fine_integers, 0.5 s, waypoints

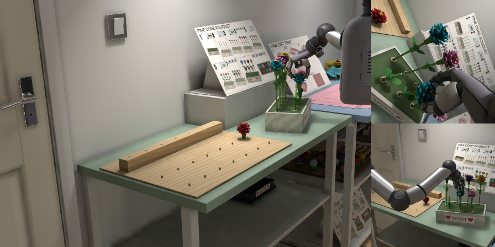R 282 -617 956, 1 -22 -97, 99 -16 4, 42, tips 8 10 104, 20 65 105, 5 65 105, -8 36 47. Base. Camera 123 1290 1311, 30 -91 -27, -95 -30 -5
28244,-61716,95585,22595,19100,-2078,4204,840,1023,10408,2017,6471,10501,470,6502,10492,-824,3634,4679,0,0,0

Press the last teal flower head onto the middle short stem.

28535,-61728,95424,22631,19115,-2062,2832,1027,1881,10370,2057,6073,10481,470,6072,10455,-820,3555,4748,1,-1,2
